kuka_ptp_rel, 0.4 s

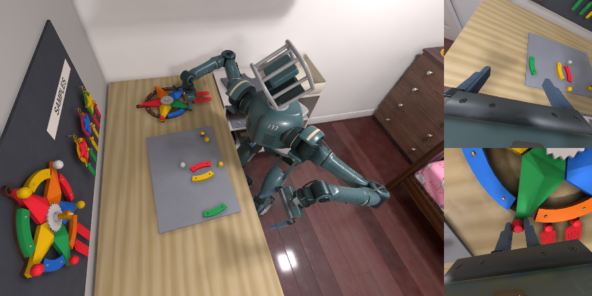R joints 87 128 -85 130 -87 91 30, 173 -493 38, 0 1 -100, -47 -88 0, 24. L joints 115 93 -88 128 -76 62 -169, 413 294 213, 63 -45 -64, -49 -86 13, 110. Torso joints 254. Base. Camera 807 395 1077, -43 -40 -81, -73 68 5

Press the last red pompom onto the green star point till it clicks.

R: PTP_REL {A1 -0.36, A2 -0.04, A3 -1.64, A4 -0.19, A5 -0.99, A6 -1.57, A7 -0.22}
R: GRIP(0.0)
L: PTP_REL {A1 0.02, A2 -0.26, A3 0.04, A4 0.00, A5 -0.14, A6 0.07, A7 0.28}
